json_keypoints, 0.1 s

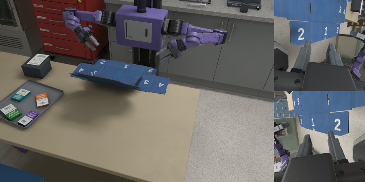R 418 -188 949, 26 81 -53, 12 -57 -81, 34. L 412 223 948, 29 -80 -52, -12 -57 81, 34. Base. Camera 1616 462 1716, -73 -23 -64, -30 95 0
{"right": {"points": [386.6, -284.9, 1012.3, 415.1, -172.5, 971.3, 421.7, -203.3, 927.1]}, "left": {"points": [377.7, 319.1, 1011.1, 408.8, 207.5, 970.0, 415.2, 238.1, 926.5]}, "base": [0.0, 0.0, 0.000]}

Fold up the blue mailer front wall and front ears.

{"right": {"points": [366.6, -306.3, 955.0, 404.4, -189.3, 949.7, 407.1, -205.1, 897.8]}, "left": {"points": [355.9, 340.9, 954.0, 397.1, 225.2, 948.7, 399.4, 240.7, 897.5]}}
